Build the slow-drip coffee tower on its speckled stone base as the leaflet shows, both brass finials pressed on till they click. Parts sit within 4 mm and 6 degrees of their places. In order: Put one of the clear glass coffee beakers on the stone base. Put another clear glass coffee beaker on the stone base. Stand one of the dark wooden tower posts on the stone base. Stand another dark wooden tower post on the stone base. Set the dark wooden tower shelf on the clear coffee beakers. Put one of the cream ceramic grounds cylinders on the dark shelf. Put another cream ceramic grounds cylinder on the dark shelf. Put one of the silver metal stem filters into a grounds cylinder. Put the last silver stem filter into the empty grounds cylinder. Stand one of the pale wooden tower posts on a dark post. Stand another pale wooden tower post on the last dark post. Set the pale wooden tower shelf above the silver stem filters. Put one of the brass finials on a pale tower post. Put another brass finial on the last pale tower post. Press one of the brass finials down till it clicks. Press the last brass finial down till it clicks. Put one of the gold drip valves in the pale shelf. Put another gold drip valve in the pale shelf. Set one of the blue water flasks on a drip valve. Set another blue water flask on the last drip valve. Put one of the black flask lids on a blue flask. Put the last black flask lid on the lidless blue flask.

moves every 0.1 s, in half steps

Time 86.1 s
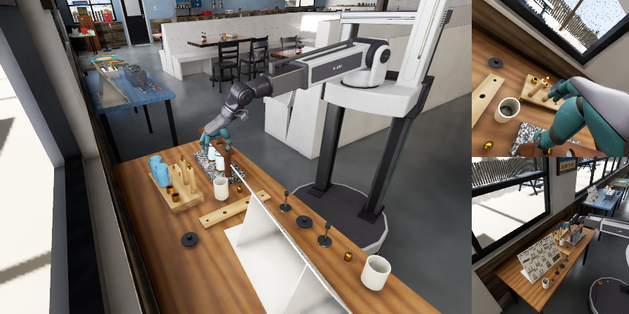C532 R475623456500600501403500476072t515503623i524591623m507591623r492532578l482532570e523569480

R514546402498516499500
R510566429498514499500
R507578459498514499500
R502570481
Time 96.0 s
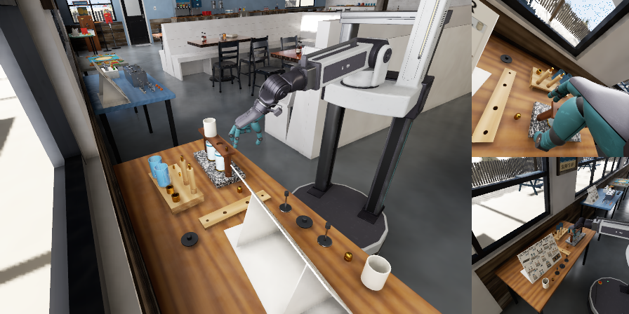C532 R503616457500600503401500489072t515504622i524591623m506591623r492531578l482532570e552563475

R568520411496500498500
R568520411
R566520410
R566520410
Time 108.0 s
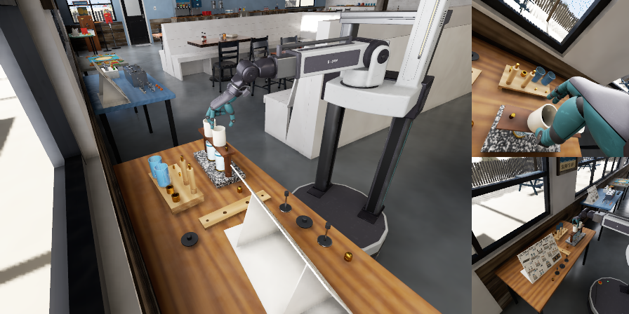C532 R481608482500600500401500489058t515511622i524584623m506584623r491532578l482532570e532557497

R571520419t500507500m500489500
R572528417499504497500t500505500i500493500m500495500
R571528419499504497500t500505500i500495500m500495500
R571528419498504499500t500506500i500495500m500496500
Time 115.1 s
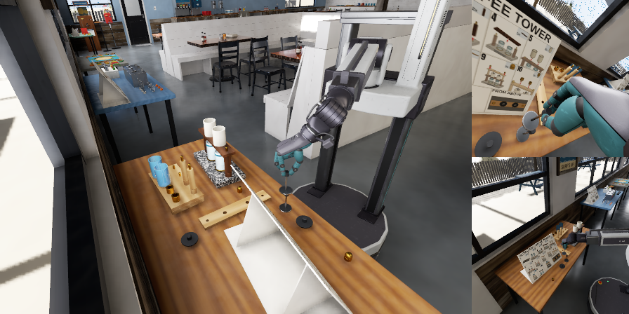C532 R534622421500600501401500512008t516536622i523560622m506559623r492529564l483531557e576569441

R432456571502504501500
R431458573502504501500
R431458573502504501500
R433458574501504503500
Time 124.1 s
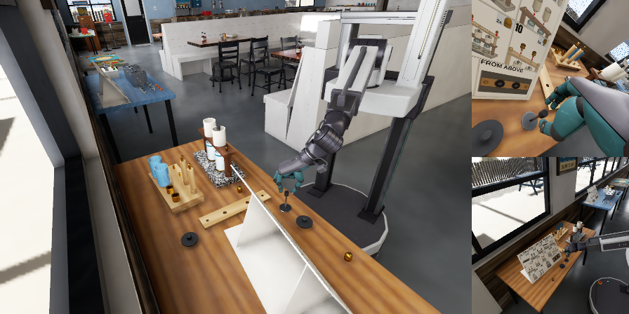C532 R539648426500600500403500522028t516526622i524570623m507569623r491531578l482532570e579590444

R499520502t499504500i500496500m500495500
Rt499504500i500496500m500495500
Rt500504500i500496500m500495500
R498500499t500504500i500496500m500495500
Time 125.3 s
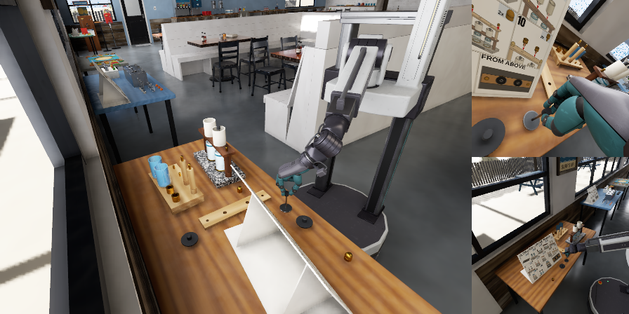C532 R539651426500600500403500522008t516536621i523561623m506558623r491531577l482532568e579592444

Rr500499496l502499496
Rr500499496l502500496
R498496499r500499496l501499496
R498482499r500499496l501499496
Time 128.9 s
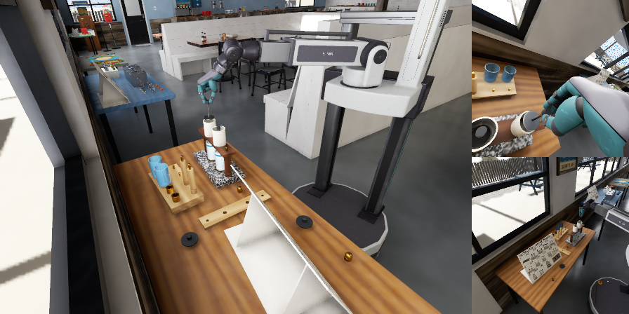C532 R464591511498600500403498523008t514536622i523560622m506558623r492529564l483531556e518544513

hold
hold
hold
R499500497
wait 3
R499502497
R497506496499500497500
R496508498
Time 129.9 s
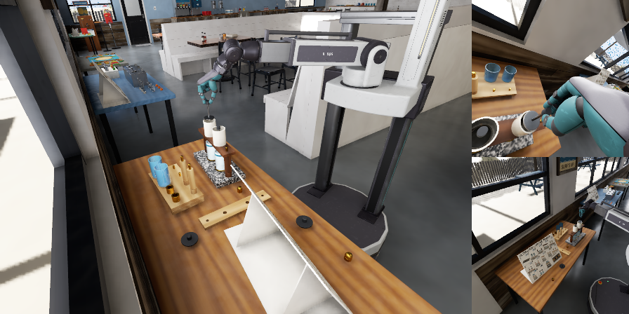C532 R464592510498600500403498523008t514536622i523560622m506558623r492529564l483531556e518544513

R498508499
R501508498
R499510497
R498510499
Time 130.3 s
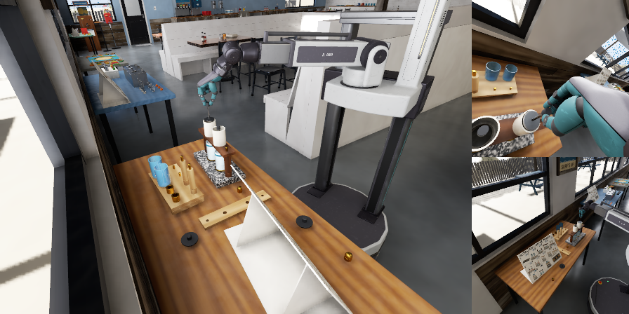C532 R464594510499600500403499523008t514536622i523560622m506558623r492529564l483531556e517546513

R498510499
hold
hold
hold
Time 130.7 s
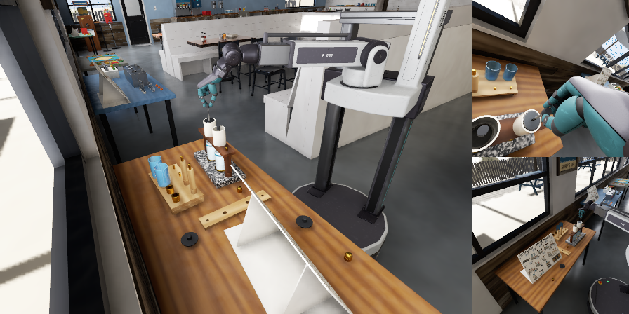C532 R464595510499600500403499523008t514536622i523560622m506558623r492529564l483531556e517547513

R498522499
R498544499
R501554498t501510496m499494498
R501554498t501508497i500497499m500496498r500500499
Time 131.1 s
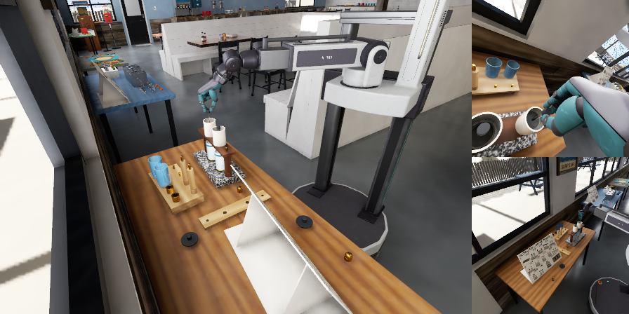C532 R464603510499600500403499523008t514536622i523560622m506558623r492529564l483531556e517553513

R500548500t500503499i500499500m500499499
R498540499t500499500i499500500m501500500r499500500l500500499
R498524499i499500500m500501500r499500500l500500499
Rt500499500i500501500r500500499l500500501
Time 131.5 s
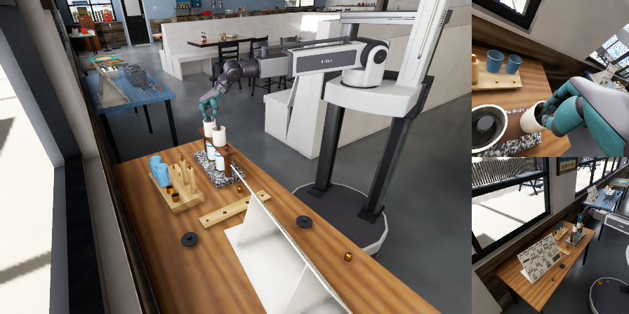C532 R464611510499600500403499523011t514534622i523561623m507559623r492529564l483531556e517560513

Rt500499500m500501500r501500500l500500501
Rt500497500i500503500m500504500r500500501
Rt500493500i500507500m500508500r500500503l501499504
Rt500491500i500509500m500510500r499501506l500500508
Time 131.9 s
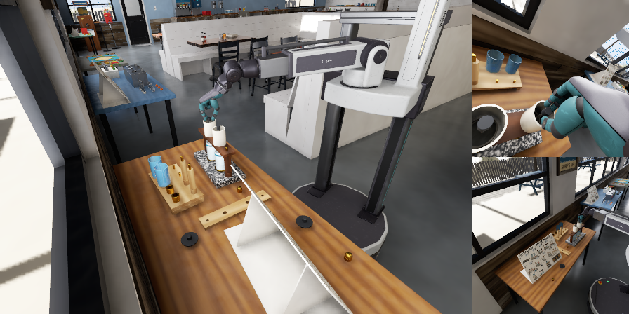C532 R464611511499600500403499523021t514530622i523566623m507565623r492529566l483531558e517560513

Rm500508500l500500506
Rt501496500r500500506l500501508
Rt501499500i500498500m500502500r500500505l500501505
R501490498t501495500i500501500m500505500r500500505
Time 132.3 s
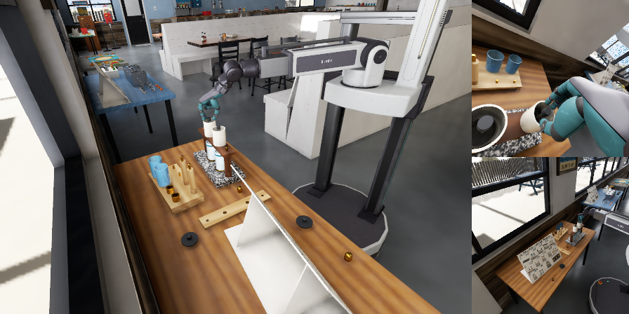C532 R464611511499600500403499523029t515526622i523570623m507570623r492530574l482531566e517560513

R499474497t501492500i500504500m499508500l500501502
R491476482503492499500t500494500m500505500r499501502l500501502
R481492457507480499500t500497500m500502500r499502502l500501504
R472506438510472498500r500501501l500500502
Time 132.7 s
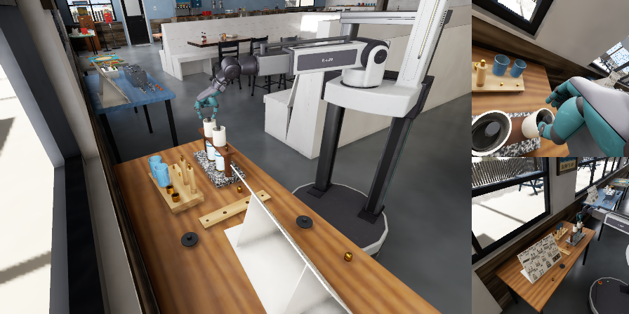C532 R462608505499600503401499513040t515520622i523575623m506576623r491531578l482532569e515557510

R469512427510468498500r500501501
R468516424509466500500l500500501
R469518423511464501500t500501500
R470518425511464501500
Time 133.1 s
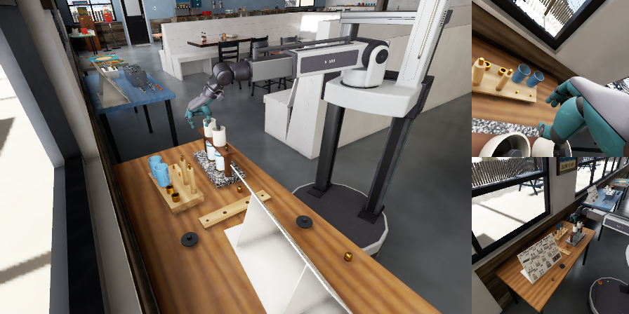C532 R455611489498599511401500488040t515520622i523575623m506576623r491532578l482532570e508559500

R468518424510466503500
R470518425510466503500
R471518423510464503500
R470516425509466504500
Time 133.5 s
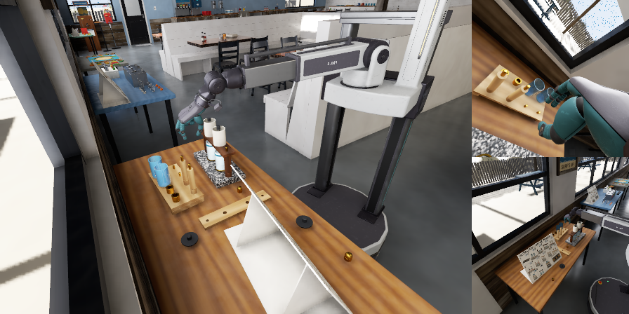C532 R448615474493598518407500463040t515520622i523575623m506576623r491532579l482532570e500562488

R470516425507466503500
R471516432507468503500
R474516439506470505500
R482520454505478504500
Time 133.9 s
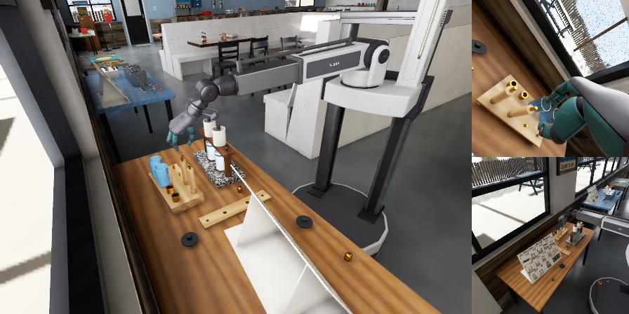C532 R442618460486597521418501443040t515520622i523575623m506576623r491532579l482532570e493566478

R490524475501488503500
R495520491
hold
R500502500500500500500
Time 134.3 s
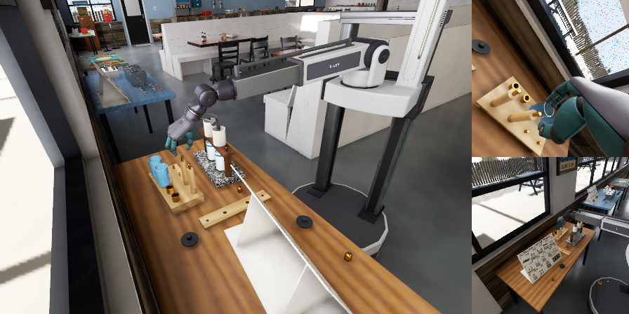C532 R441621458485597521420500440040t515520622i523575623m506576623r491532579l482532570e491569477

hold
hold
R500514500
R499536502
R499554502
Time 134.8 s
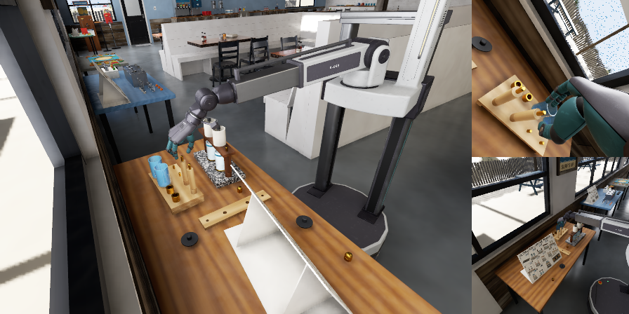C532 R441626458485597521420500440040t515520622i523575623m506576623r491532579l482532570e491572477

R499562502
R500556500t500503500i500497500m500496500
R498542499t500507500i500493500m500493500
R500526500t500510500i500490500m500490500
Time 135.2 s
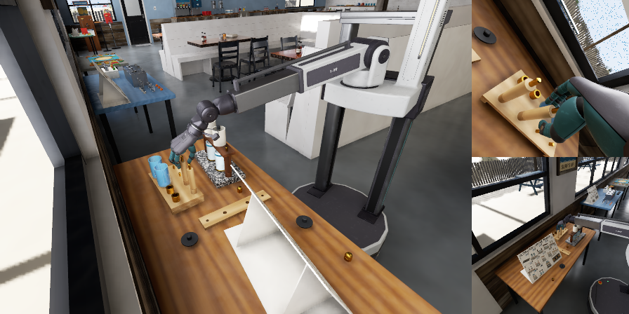C532 R441637458485597521420500440031t515525622i523570623m506571623r491532579l482532570e491582477

R500510500t500504500i500494500m500495500
Rt500504499i500498499m500498499r500499498l501500499
Rt500499500i500499500m500499500r500500499l501500501
Rt500502500i500497500m500496500
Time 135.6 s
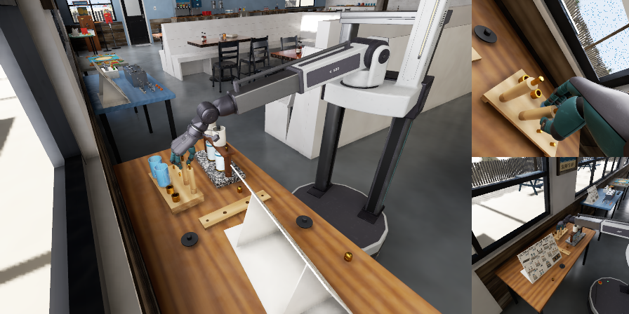C532 R441638458485597521420500440022t515529621i523566623m506566622r491531578l482532570e491583477

Rt499502501i500498501l500500501
Rt500503500i500497500
Ri500499500m500499500
Rt501506498i500497499m500497499r500499497l501500498
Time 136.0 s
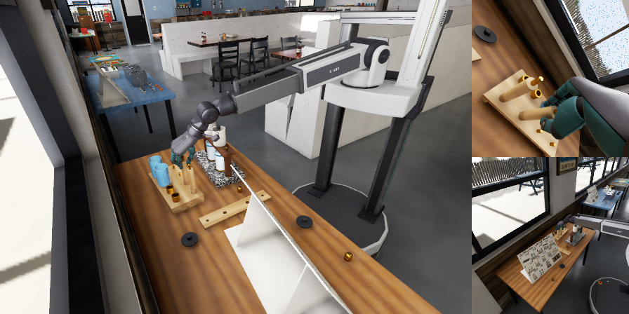C532 R441638458485597521420500440019t515529622i523564623m506564623r491532578l482532570e491583477

Rt501511497i499495499m500495498r500499496l502499496
Rt501510497r500499496
Rt500508498r500499496l502499496
Ri500495499r500499496l501499496
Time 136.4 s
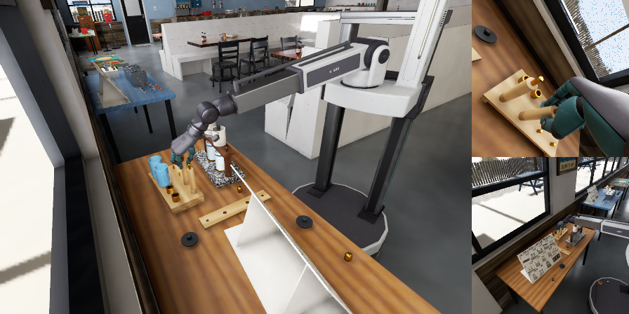C532 R441638458485597521420500440018t515531622i523563623m507564623r491531575l483531566e491583477

Rr500499496l501499496
Rr500499496l501500496
Ri499496499r500499496
Rt501508497r500499496l501500498
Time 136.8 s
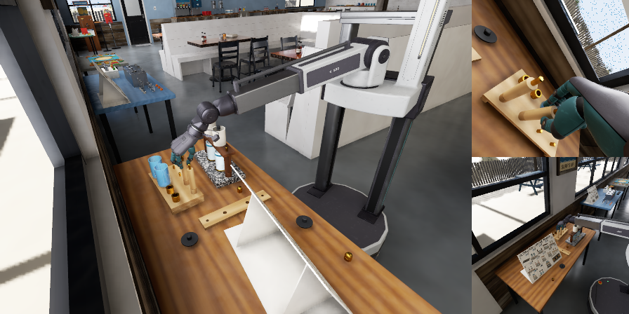C532 R441638458485597521420500440018t515530622i524563623m507564623r492529570l484530561e491583477

Rr500499496l500500498
R500490500
R500472500t501508498r500500496l500501499
R497452516
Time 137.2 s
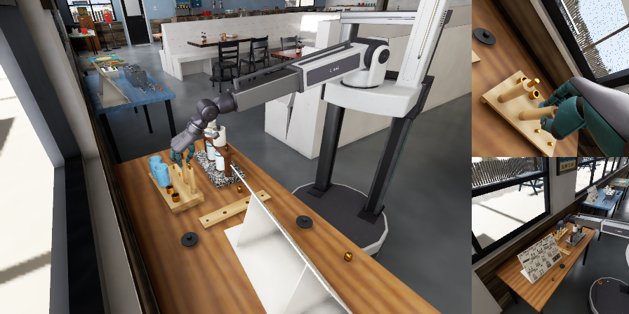C532 R441634459485597521420500440018t515530622i524563623m507564623r492529566l483531558e491581477

R491440542
R486438569
R487442587
R491448596503500499500r500501497
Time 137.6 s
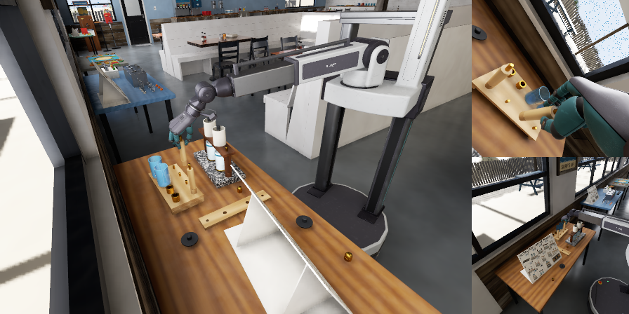C532 R439622472485597521420500440018t515530622i524563623m507564623r492529566l483531557e490570489

R498450599
R507452599
R515452596r500500498
R525454595t502509497m499495498l501500500
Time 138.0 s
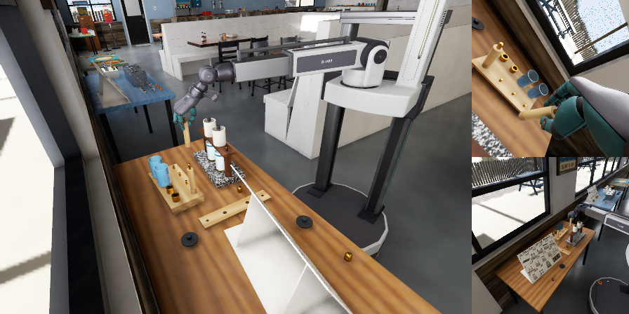C532 R440612493485596522420501440018t515530622i524563623m507564623r492529565l483531557e493561507

R532456595503500499500t502511497i499495499m499494498
R539458594t502512496i499494499
R545460591m500494498
R546464584
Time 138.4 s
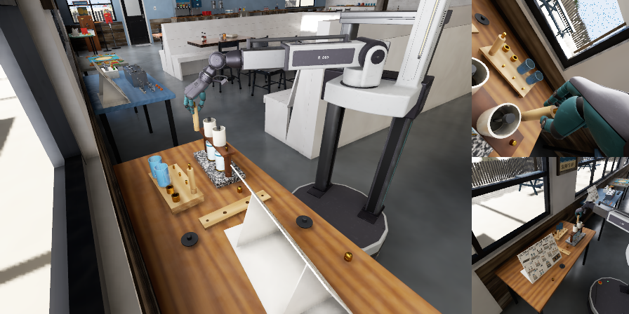C532 R449603513485596522420501440017t516531621i523563623m506563623r492529564l483531556e502553524

R543466576503500499500t500511497
R533482556
R518506531
R505514512
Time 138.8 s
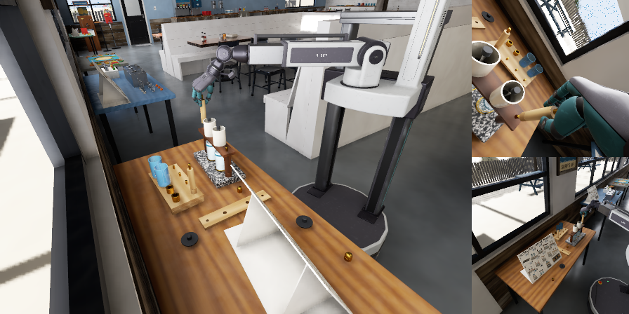C532 R456600526485596523420501440017t515530622i523562623m506563623r492529564l483531556e509550534

Rt501508497i500497499m500496498
R499502497l500500501
hold
Rm500496499
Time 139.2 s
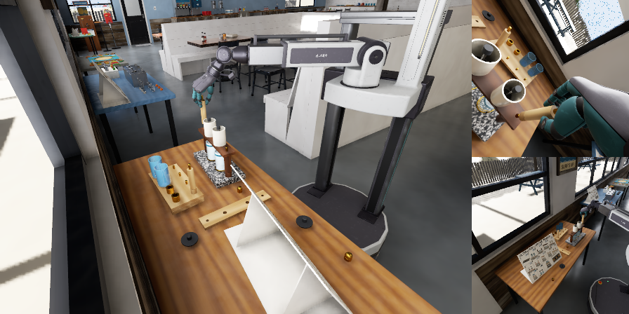C532 R456600526485596523420502440018t516531621i524563623m506563622r492529564l483531557e509551534

R499502497499500497500
R496504498495500496500
R496506498495500496500
R498506499
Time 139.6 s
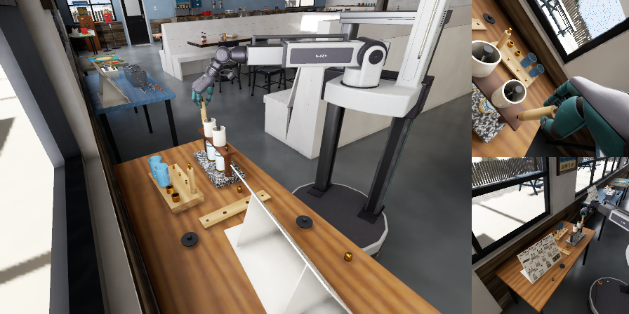C532 R456601526487597521420502440018t516531621i524563623m506564623r492529564l483531557e508551535

R501508498
R501510498
R499512497
R498510499
